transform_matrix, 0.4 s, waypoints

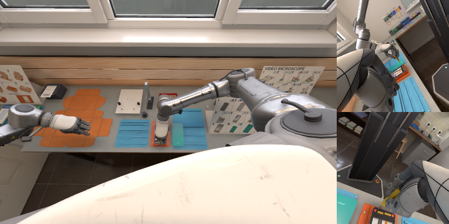R 345 -70 123, -3 0 -100, -87 49 3, 4, tips 17 42 133, 26 62 135, 7 63 135, -11 36 73. L 452 302 240, -9 -28 -95, 30 91 -30, 0, tips 23 -48 87, 19 -50 134, 6 -47 80, -11 -44 71. Base. Head -18 60. Camera 119 -19 836, 47 -16 -87, -31 -95 0
right matrix: -0.495 -0.869 -0.030 0.345 -0.869 0.495 0.001 -0.070 0.014 0.026 -1.000 0.123; gripper: 0.004; thumb: 0.017 0.042 0.133; index: 0.026 0.062 0.135; middle: 0.007 0.063 0.135; ring: -0.011 0.036 0.073
left matrix: -0.950 0.297 -0.092 0.452 0.311 0.907 -0.285 0.302 -0.001 -0.299 -0.954 0.240; gripper: 0.000; thumb: 0.023 -0.048 0.087; index: 0.019 -0.050 0.134; middle: 0.006 -0.047 0.080; ring: -0.011 -0.044 0.071
base: 0.000 0.000 0.000
head: -0.315 1.046

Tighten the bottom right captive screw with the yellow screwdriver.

right matrix: 0.275 -0.961 -0.038 0.344 -0.961 -0.273 -0.039 -0.069 0.027 0.048 -0.998 0.124; gripper: 0.000; thumb: 0.021 0.061 0.125; index: 0.024 0.052 0.131; middle: 0.006 0.053 0.130
left matrix: -0.950 0.297 -0.091 0.452 0.311 0.906 -0.286 0.302 -0.002 -0.300 -0.954 0.240; index: 0.018 -0.051 0.134
head: -0.313 1.046
